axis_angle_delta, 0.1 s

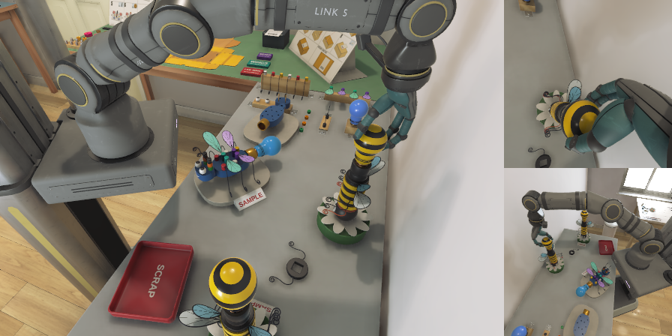R 563 -196 268, -47 -2 -88, 88 3 -47, 50, tips 12 7 104, 20 70 105, 5 70 105. Base. Camera 284 -567 594, 11 71 -70, 99 -16 -2

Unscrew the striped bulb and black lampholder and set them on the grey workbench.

position: -0.1 0.2 0.0; rotation: 0.01 0.00 1.00 37.8; gripper: 3.5; thumb: 0.3 2.7 -0.5; index: 0.0 -1.4 -0.1; middle: 0.0 -1.1 -0.2
base: 0.0 0.0 0.0
